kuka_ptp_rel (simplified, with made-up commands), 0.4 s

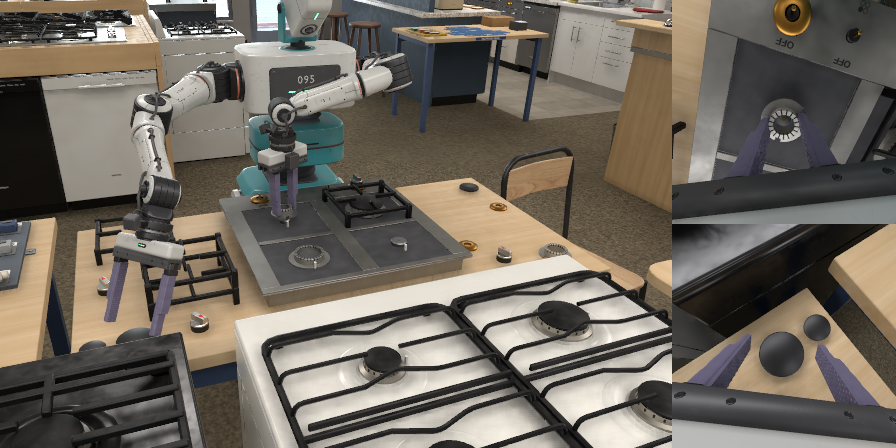R joints 89 39 -110 43 80 -56 -125, 689 -516 853, 37 -34 -87, -67 -74 0, 98. L joints 103 -10 -105 90 104 -74 122, 336 -119 888, -1 0 -100, -45 89 1, 43. Torso joints 337. Base. Camera 1678 -459 1529, -84 30 -45, 33 94 2

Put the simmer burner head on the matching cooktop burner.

R: PTP_REL {A1 -2.62, A2 -0.75, A3 0.42, A4 -1.47, A5 -0.44, A6 2.03, A7 0.39}
L: PTP_REL {A1 -1.22, A2 0.28, A3 -0.96, A4 -0.22, A5 -1.00, A6 1.21, A7 0.61}
L: GRIP(33.2)
